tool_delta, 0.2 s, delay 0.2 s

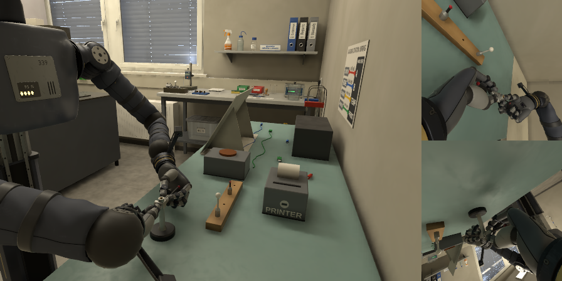R -116 313 493, 33 1 94, -66 72 22, 3, tips 14 39 124, 24 59 126, 6 54 124, -9 40 58, -21 40 53. L -96 315 558, -20 0 -98, -83 -53 17, 4, tips 15 -37 124, 23 -55 125, 6 -56 125, -10 -43 56, -22 -42 50. Camera 1244, 1 29 96, 100 -2 0

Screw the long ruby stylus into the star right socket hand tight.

R501503499500500433508t500495500i500504500m500503500r500500501l501500501 L498499499500500500496t501487496i498507497m499506498r500500500l501501501
